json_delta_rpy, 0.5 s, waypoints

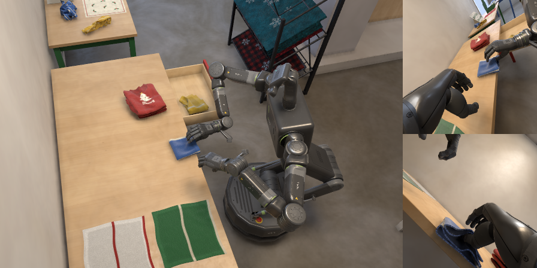R 516 -31 827, 81 25 -53, 43 35 83, 20, tips 15 29 124, 21 64 125, 4 64 125, -13 64 122, -27 65 109. L 448 194 923, 17 -17 -97, -69 69 -24, 40, tips 15 -20 124, 21 -74 125, 4 -75 125, -13 -75 121, -27 -77 109. Base. Camera 667 1136 2383, -11 -61 -78, -99 10 6

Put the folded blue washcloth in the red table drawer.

{"right": {"position": {"x": -5.2, "y": -1.0, "z": 1.7}, "rotation": {"roll": 4.5, "pitch": -0.1, "yaw": -2.5}, "grip": 0.33, "thumb": {"thumb_x": -0.1, "thumb_y": -6.0, "thumb_z": 0.1}, "index": {"index_x": 0.0, "index_y": 7.0, "index_z": 0.0}, "middle": {"middle_x": 0.0, "middle_y": 6.9, "middle_z": 0.0}, "ring": {"ring_x": 0.0, "ring_y": 6.3, "ring_z": 0.0}, "little": {"little_x": -0.1, "little_y": 7.1, "little_z": 0.1}}, "left": {"position": {"x": -0.1, "y": -0.2, "z": 0.1}, "thumb": {"thumb_x": 0.1, "thumb_y": 0.3, "thumb_z": 0.0}, "index": {"index_x": -0.1, "index_y": 0.4, "index_z": 0.1}, "middle": {"middle_x": 0.0, "middle_y": -0.3, "middle_z": 0.0}, "ring": {"ring_x": 0.0, "ring_y": 0.2, "ring_z": 0.0}, "little": {"little_x": 0.1, "little_y": 0.2, "little_z": 0.0}}, "base": {"forward": 0.0, "left": -0.1, "turn_left": 0.0}}
